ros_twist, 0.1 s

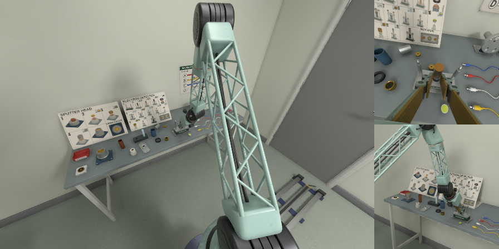R 858 -230 81, 65 0 -76, 0 -100 0, 26. Base. Camera 56 168 776, 69 -39 -61, -49 -87 0

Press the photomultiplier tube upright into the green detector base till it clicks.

twist: {linear: {x: 0.002, y: 0.000, z: -0.018}, angular: {x: 0.00, y: 0.00, z: 0.00}}
gripper: {position: 0.000}
cmd_vel: {linear: {x: 0.000, y: 0.000}, angular: {z: 0.00}}
